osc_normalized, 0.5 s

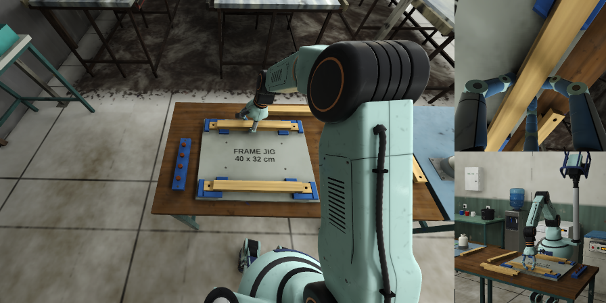R 542 230 36, 9 15 -98, 97 19 12, 38, tips 0 -33 147, 19 15 144, -19 14 144. Base. Camera 35 224 669, 47 11 -87, 22 -98 0

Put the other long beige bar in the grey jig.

[0.004, 0.005, -0.006, 0.000, 0.000, 0.000, 0.39, 0.000, -0.092, 0.018, 0.024, 0.042, 0.007, -0.022, 0.032, 0.006, 0.000, 0.000, 0.000]
